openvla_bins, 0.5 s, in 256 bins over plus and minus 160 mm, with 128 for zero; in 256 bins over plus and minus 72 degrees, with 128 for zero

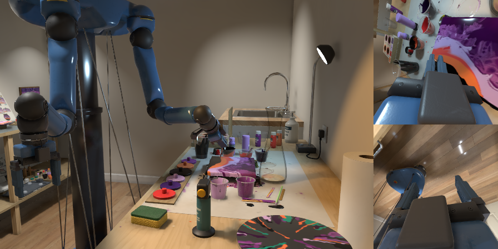R -412 171 827, 1 99 15, -58 13 -80, 94. L 167 87 1357, 46 57 68, 0 77 -64, 9. Base. Camera 426, -1 -99 -15

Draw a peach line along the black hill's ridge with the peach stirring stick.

128 128 128 128 128 128 255 125 128 123 126 134 130 0 128 128 128
